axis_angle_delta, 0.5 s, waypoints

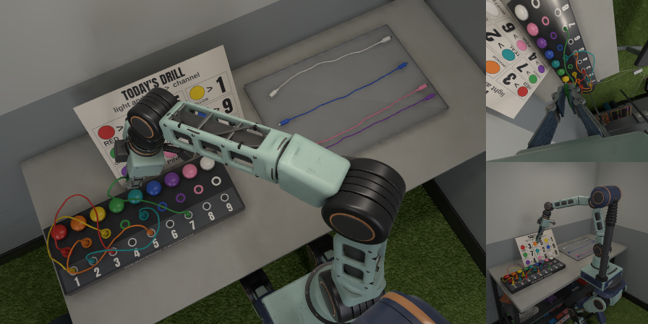R 449 310 323, 9 36 -93, -98 22 0, 11. Base. Camera 88 214 1178, 31 -15 -94, -45 -89 -1

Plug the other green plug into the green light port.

position: 0.4 9.2 -4.4; rotation: 0.97 -0.24 0.07 9.0; gripper: 0.0
